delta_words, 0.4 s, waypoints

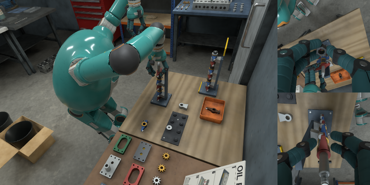R 43 559 746, -1 100 4, -94 -2 33, 22, tips 0 -20 145, 12 19 146, -12 19 146. L -49 410 910, -2 100 0, 82 1 57, 7, tips 0 12 145, 12 -12 146, -12 -13 147. Base. Camera 780, -7 68 73, 100 10 0

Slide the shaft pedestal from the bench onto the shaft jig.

R right 13 up 29 near 40 cw 7 open 14t500493500i500507500m500508500 L right 0 close 7t500495498i500504498m500506498 B500500500
